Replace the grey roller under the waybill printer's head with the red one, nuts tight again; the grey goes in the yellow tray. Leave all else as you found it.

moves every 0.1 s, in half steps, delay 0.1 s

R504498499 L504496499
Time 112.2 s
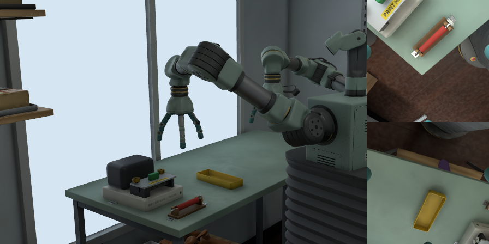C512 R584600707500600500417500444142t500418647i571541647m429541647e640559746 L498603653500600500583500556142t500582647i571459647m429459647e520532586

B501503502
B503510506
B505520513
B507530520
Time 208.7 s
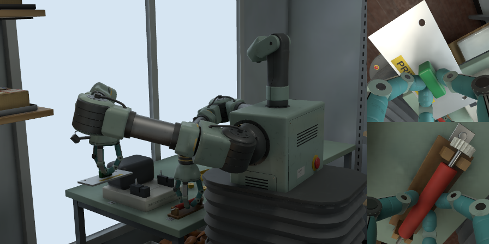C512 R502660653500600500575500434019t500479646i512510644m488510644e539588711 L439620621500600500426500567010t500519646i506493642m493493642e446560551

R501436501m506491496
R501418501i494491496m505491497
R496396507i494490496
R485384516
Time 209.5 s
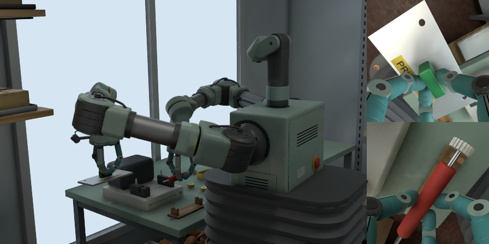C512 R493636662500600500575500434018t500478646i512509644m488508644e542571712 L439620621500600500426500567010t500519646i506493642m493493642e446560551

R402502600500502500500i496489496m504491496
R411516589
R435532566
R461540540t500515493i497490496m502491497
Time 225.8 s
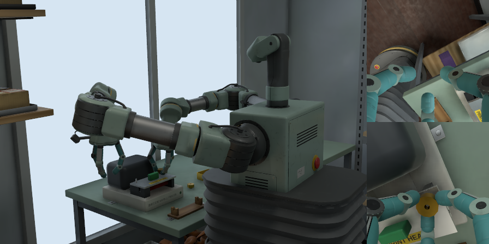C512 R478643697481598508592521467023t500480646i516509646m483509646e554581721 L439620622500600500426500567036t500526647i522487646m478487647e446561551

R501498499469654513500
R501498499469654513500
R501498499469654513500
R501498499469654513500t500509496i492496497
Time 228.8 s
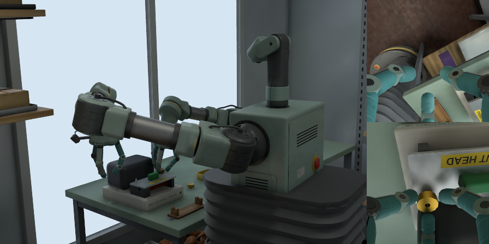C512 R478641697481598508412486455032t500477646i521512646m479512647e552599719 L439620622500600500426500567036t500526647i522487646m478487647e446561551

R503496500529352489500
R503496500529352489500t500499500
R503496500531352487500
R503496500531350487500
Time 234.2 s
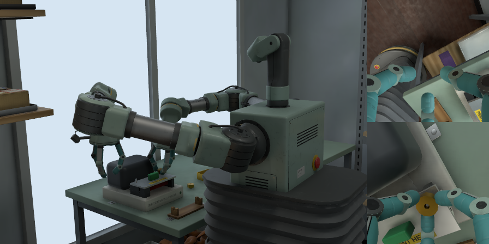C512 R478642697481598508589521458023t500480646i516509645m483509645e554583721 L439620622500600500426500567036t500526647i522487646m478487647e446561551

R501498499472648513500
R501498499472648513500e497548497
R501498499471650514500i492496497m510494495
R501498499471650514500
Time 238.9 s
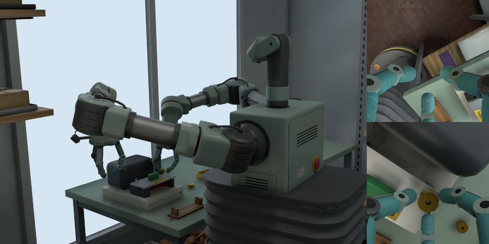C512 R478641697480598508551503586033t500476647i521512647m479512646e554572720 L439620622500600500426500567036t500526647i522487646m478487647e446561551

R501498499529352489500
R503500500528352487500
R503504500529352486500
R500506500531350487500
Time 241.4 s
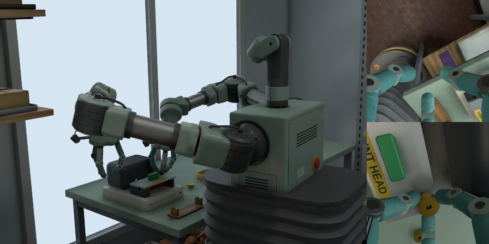C512 R478643697481598508512494599023t500481646i518508647m484510645e553571720 L439620622500600500426500567036t500526647i522487646m478487647e446561551

R501496499470658516500
R501498499468660514500i485495493m507494497
R501498499468660514500
R503498500468658514500
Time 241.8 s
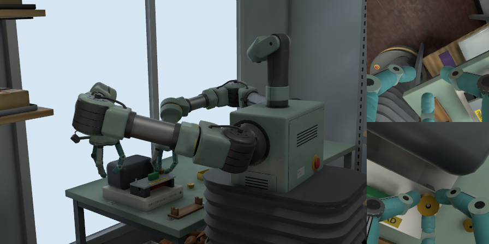C512 R478643697481598508576510564022t500481646i518508647m484510645e553575720 L439620622500600500426500567036t500526647i522487646m478487647e446561551

R503498500469658513500
R504498498469658513500
R503498497469658513500
R503498497468658514500
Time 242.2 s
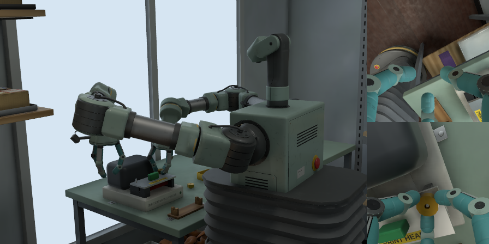C512 R478643697481598508596520483022t500480647i516508646m483509645e553580721 L439620622500600500426500567036t500526647i522487646m478487647e446561551

R503498497470658516500
R503498497470658516500t500510495i488495494
R500498497469658513500
R500498497474628511500
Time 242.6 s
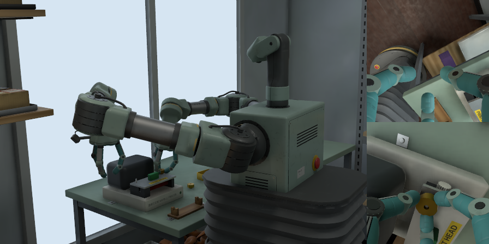C512 R478643697481598508548517414022t500480646i515508645m482509646e554587721 L439620622500600500426500567036t500526647i522487646m478487647e446561551

R500498497483582507500i490495496m510495496
R500496497493540505500
hold
hold
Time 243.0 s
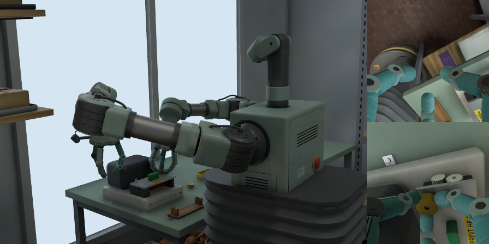C512 R478643697481598508504509400022t500481646i515509645m482509647e553591721 L439620622500600500426500567036t500526647i522487646m478487647e446561551

hold
R501498499i491494496
Rt500505498i495497498m505497498
Rt500499500i500501500m499500500
Rt500498500i501501500m499501500
Rt500497500i502502500m498502500
Rm498501500
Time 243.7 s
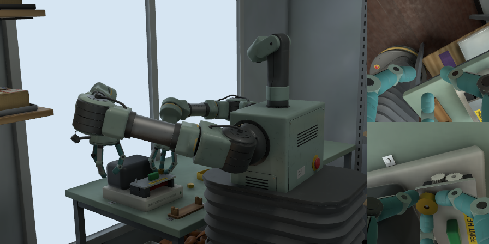C512 R478643697481598508503509400027t500478646i517510645m480510647e553591721 L439620622500600500426500567036t500526647i522487646m478487647e446561551

Ri501501500m498501500
hold
hold
R501492499506470497500i501500500
R504484498514424494500t500499500i502501501m500501500
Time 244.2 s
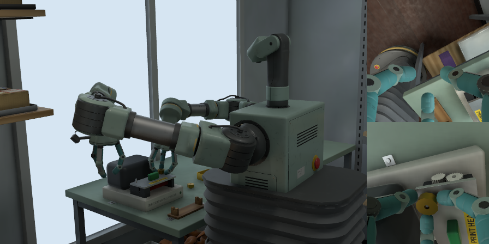C512 R478643697481598508503509400030t500477646i518511645m478511647e553591721 L439620622500600500426500567036t500526647i522487646m478487647e446561551

R504482498522382490500
R504486498529358489500i502501501
R504492498531348487500
R504496498531344487500
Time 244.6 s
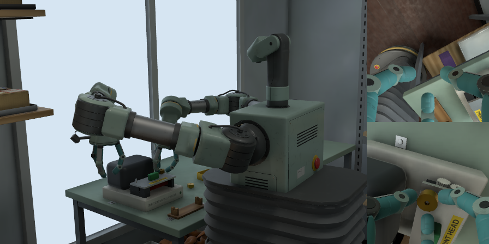C512 R478641697481598508559518421032t500476646i520512646m479512647e554586721 L439620622500600500426500567036t500526647i522487646m478487647e446561551

R503498500531342487500
R503498500531342487500
R501496499531342487500
R501496499531342487500
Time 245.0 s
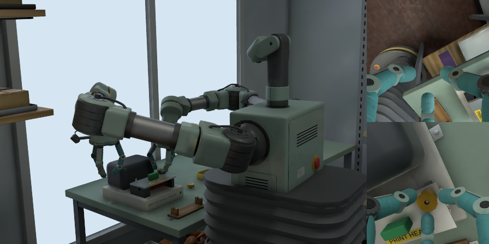C512 R478641697481598508598520496032t500476646i520512646m479512647e554579721 L439620622500600500426500567036t500526647i522487646m478487647e446561551

R501496499531342487500
R503498500531342487500
R503498500531342487500
R503498500531342487500
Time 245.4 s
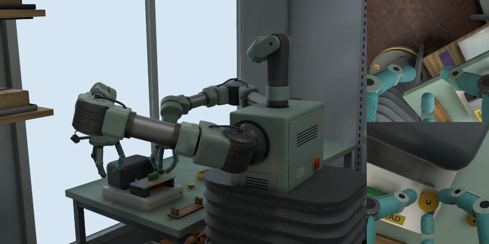C512 R478641697481598508559505581032t500476646i520512646m479512647e553572720 L439620622500600500426500567036t500526647i522487646m478487647e446561551

R503496500531342487500
R503496500531342487500
R501500499531342487500
R500504500532342488500
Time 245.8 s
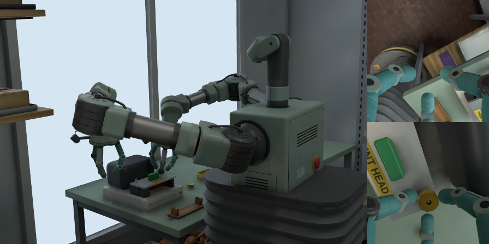C512 R478641697481598508488490599032t500476646i520512646m479512647e553568719 L439620622500600500426500567036t500526647i522487646m478487647e446561551

R500508500532342488500
R500508500531342487500
R500506500526372489500
R500504500517418493500
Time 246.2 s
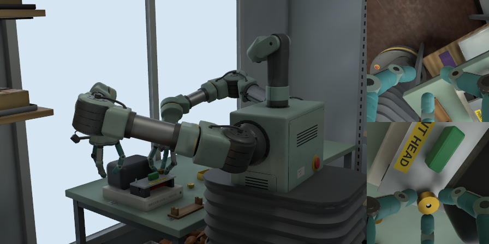C512 R478642697481598508414479546032t500476646i520512646m479512647e552564718 L439620622500600500426500567036t500526647i522487646m478487647e446561551

R503500500
Rt500499501
hold
hold
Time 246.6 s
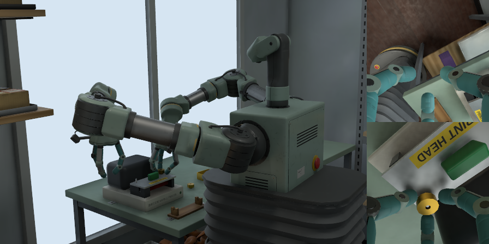C512 R478642697480598508407479530032t500477646i520512646m479512647e552564717 L439620622500600500426500567036t500526647i522487646m478487647e446561551

Rt500500501m502500500
Rt500504500i496498500m505498499
Rt500504500m505497500
R501500501500500500500i496498500
Rt500502499i497498498m504498498
Rt500507497i492495496m509495495
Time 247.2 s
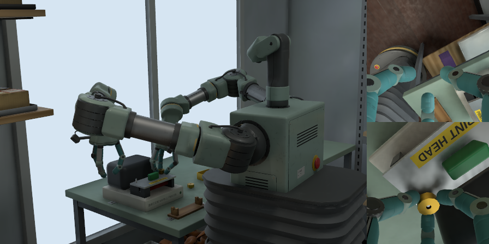C512 R478642697480598508407479530026t500480647i518510647m482510647e552564717 L439620622500600500426500567036t500526647i522487646m478487647e446561551

Rt500511495i487493493m514492492
R501498499494526503500t500511495i487493493
R501498499486568506500
R501496499478608510500
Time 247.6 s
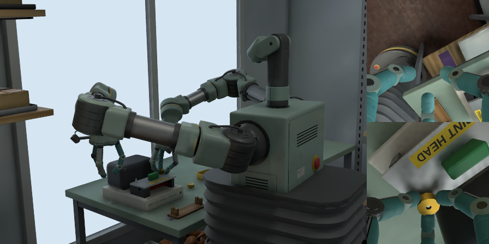C512 R478643697481598508409479536023t500481646i517509646m483510646e552564717 L439620622500600500426500567036t500526647i522487646m478487647e446561551

R501496499474630511500
R501496499474640511500
R501496499472642513500e500534508
R501496499472644513500
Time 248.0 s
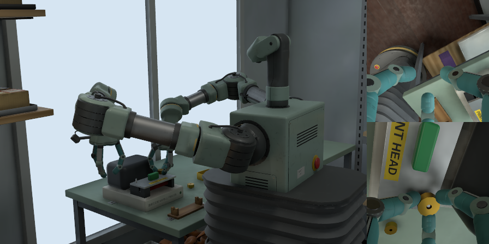C512 R478643697481598508453484587023t500481646i518509646m484510645e552567718 L439620622500600500426500567036t500526647i522487646m478487647e446561551

R501496499471644514500i486495493m510491495
R501496499472644513500
R501496499472644513500
R501496499472644513500
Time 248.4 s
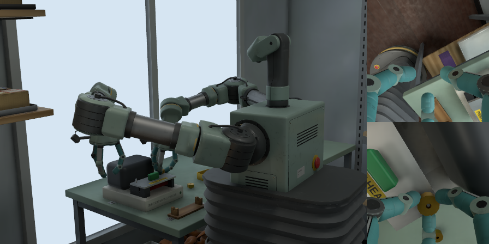C512 R478643697481598508529498596023t500481646i518508646m485510645e553572720 L439620622500600500426500567036t500526647i522487646m478487647e446561551

R501498499471644514500t500508496i487497494m507492496
R501498499471644514500t500506497i489499496m504493498
R503498500471644514500
R503498500472646513500t500507497
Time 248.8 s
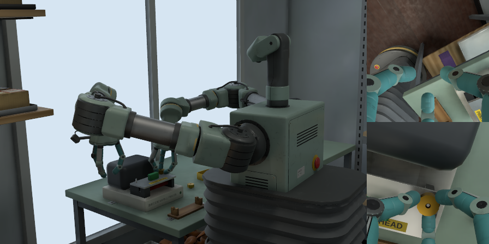C512 R478642697481598508587513547023t500481646i518509646m484510645e553576721 L439620622500600500426500567036t500526647i522487646m478487647e446561551

R503498500472646513500i491498496
R501498499471646511500i490498496m506492497
R504498498471644511500t500509496i488498495m507490496
R503500497472644510500t500510495i486499494m508487494
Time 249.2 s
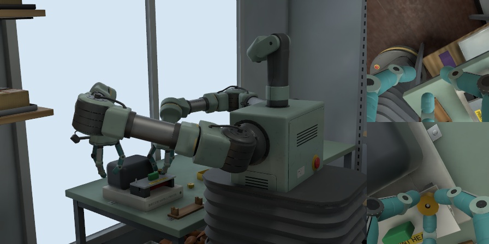C512 R478642697481598508593521470023t500481646i518507645m484512646e553581721 L439620622500600500426500567036t500526647i522487646m478487647e446561551

R501500499472644504500i485499494m510489494
R501500499472646499500t500511495m509489494
R500500500471648490500i485500494
R499500499474648484500i485502495m507485494
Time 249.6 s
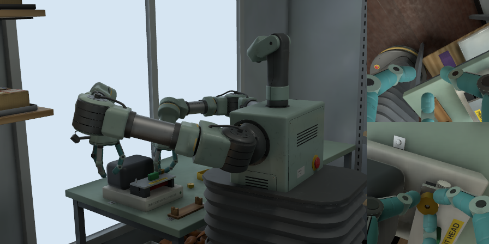C512 R478643697485599507544513411022t500481646i518505645m485513646e552586721 L439620622500600500426500567036t500526647i522487646m478487647e446561551

R497500500476648479500
R497500500482620481500
R497500500491578486500i488499495m507483493
hold
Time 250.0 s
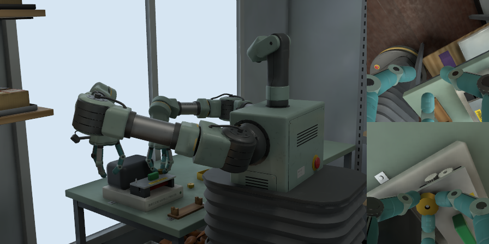C512 R478643697498600501473500404022t500481646i516509645m484510646e547589717 L439620622500600500426500567036t500526647i522487646m478487647e446561551

Rm508487494
hold
hold
Rt501510496i487497495m509489495
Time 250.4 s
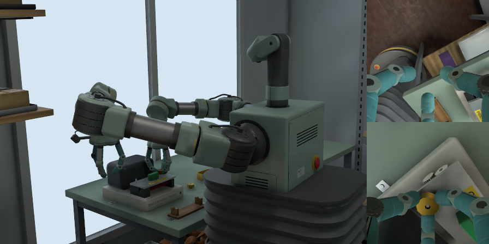C512 R477643697500600500463500407024t500480646i518508645m484510646e545589716 L439620622500600500426500567036t500526647i522487646m478487647e446561551

Rt500505498i493500498m504494498
Rt500499500i500501500m499500500
Rt500498500i501501500m498501500
Rt500498500i501502500
R503498500i501501500
hold
R504484501
R506462500500496500500
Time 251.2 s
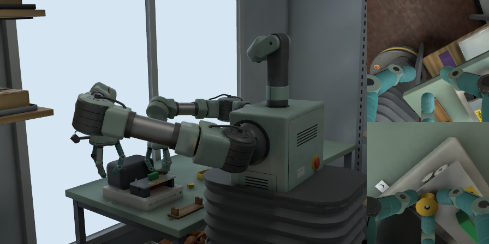C512 R477643697500600500463500407028t500478646i519510646m482511646e545589716 L439620622500600500426500567036t500526647i522487646m478487647e446561551

R518442500500480500500
R537430504500454500500
R565438521500422500500t500499500i501501500m498500500
R590454546499394501500i501502501m498501501e582462544
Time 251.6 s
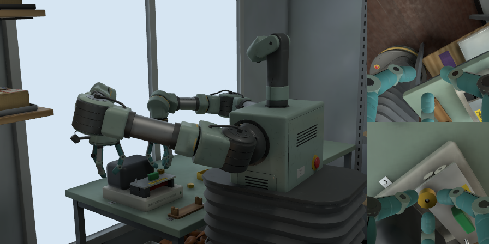C512 R480635697500600500476500403028t500478646i519510646m482511646e549582719 L439620622500600500426500567036t500526647i522487646m478487647e446561551

R607478567499374501500t500498501m498501501
R613502578500364500500i501501501
R599532573500358500500i501501500m499501500
R580560561500358500500
